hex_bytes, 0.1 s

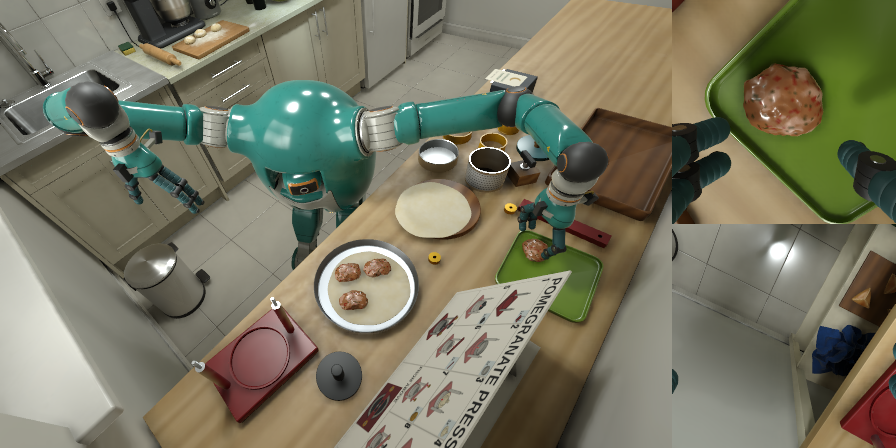R -435 502 504, 1 100 0, 98 -1 -21, 126, tips 0 -75 146, 12 74 147, -12 74 147. L 380 693 467, -1 100 1, 14 1 -99, 65, tips 0 42 145, 12 -41 147, -12 -41 146. Base. Camera 1658, -10 78 62, 99 12 0

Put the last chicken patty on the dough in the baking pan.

80080080080080080000080080080080080080080080080081A80A80F8008008007A7800800800800800800800800800800800800
